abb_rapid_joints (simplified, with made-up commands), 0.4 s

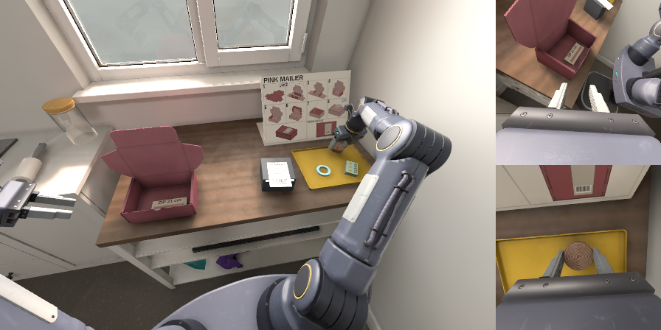R joints 40 36 3 57 -11 62 -30, 521 -595 807, 26 -3 -97, -13 -99 0, 54. L joints 5 27 -41 75 37 104 -113, 435 345 919, 0 -74 -67, -94 -23 25, 42. Torso joints 343. Base. Head -18 47. Camera 49 -26 1356, 65 -21 -73, -31 -95 0
T_ROB_R: MoveAbsJ [40.1,36.3,3.5,57.0,-10.7,61.7,-29.8], v10, fine, tool0;
T_ROB_R: g_MoveTo 54.3;
T_ROB_L: MoveAbsJ [5.0,26.7,-41.0,75.1,37.3,103.7,-113.0], v10, fine, tool0;
T_ROB_L: g_MoveTo 42.3;
Set_torso [342.6];
Set_base [0.0,0.0,0.0];
Set_head [-18.0,46.9];

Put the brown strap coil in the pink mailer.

T_ROB_R: MoveAbsJ [31.4,26.5,2.3,69.4,-13.7,60.6,-20.3], v300, fine, tool0;
T_ROB_R: g_MoveTo 50.8;
Set_head [-17.8,46.9];
